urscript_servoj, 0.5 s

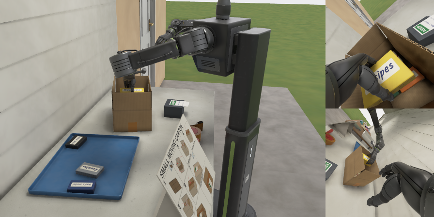R joints 85 56 -89 74 -35 70 87, 557 -232 354, 14 35 -93, -11 94 33, 70, tips 13 -2 104, 17 80 105, 4 81 105, -10 82 102, -23 82 89. L joints 67 53 -88 109 65 -50 12, 481 150 194, -8 9 -99, -66 74 12, 80, tips 13 9 103, 17 -86 105, 3 -81 105, -10 -81 102, -24 -88 85. Torso joints 825. Base. Camera -535 1272 746, 54 -75 -40, -81 -59 1
servoj([1.4864, 0.9712, -1.5538, 1.2903, -0.6171, 1.2191, 1.5182]) # right
rq_move(34) # right
set_thumb([0.013, -0.002, 0.104]) # right
set_index([0.017, 0.080, 0.105]) # right
set_middle([0.004, 0.081, 0.105]) # right
set_ring([-0.010, 0.082, 0.102]) # right
set_little([-0.023, 0.082, 0.089]) # right
servoj([1.1663, 0.9336, -1.5290, 1.9107, 1.1349, -0.8645, 0.2103]) # left
rq_move(3) # left
set_thumb([0.013, 0.009, 0.103]) # left
set_index([0.017, -0.086, 0.105]) # left
set_middle([0.003, -0.081, 0.105]) # left
set_ring([-0.010, -0.081, 0.102]) # left
set_little([-0.024, -0.088, 0.085]) # left
set_torso([0.825])
set_base([0.000, 0.000, 0.0000])

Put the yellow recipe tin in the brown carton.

set_thumb([0.012, -0.002, 0.104]) # right
set_middle([0.004, 0.080, 0.105]) # right
set_ring([-0.011, 0.082, 0.102]) # right
servoj([1.0131, 0.8379, -1.6038, 1.7026, 1.0137, -0.6673, 0.1826]) # left
rq_move(48) # left
set_thumb([0.014, -0.037, 0.101]) # left
set_index([0.017, -0.066, 0.109]) # left
set_middle([0.004, -0.070, 0.105]) # left
set_ring([-0.010, -0.074, 0.103]) # left
set_base([0.000, 0.000, 0.0002])
